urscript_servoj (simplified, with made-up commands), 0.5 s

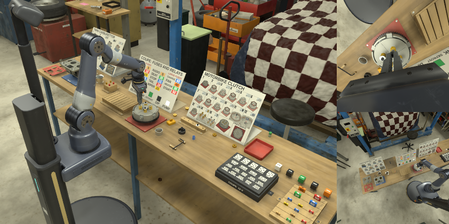R joints -2 25 96 0 59 -158, 463 15 142, 0 0 -100, 33 94 0, 8. Torso joints 528. Base. Camera -565 -1216 1099, 60 58 -55, 70 -72 0
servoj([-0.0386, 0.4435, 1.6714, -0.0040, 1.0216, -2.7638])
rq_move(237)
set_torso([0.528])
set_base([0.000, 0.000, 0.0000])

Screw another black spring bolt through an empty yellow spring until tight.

servoj([-0.0355, 0.4563, 1.6715, -0.0041, 1.0087, -2.7659])
rq_move(254)
